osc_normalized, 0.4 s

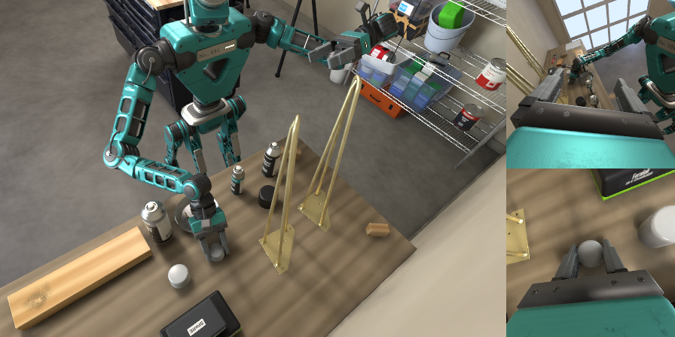R 603 -330 24, 63 -12 -77, -19 -98 0, 44. L 430 133 404, -17 -95 -27, -87 27 -41, 94. Camera 886 -490 871, -44 41 -80, 60 80 8

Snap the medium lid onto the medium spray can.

[-0.014, 0.004, 0.060, 0.000, 0.000, 0.000, 0.28, 0.000, 0.000, 0.000, 0.000, 0.000, 0.000, -1.00]
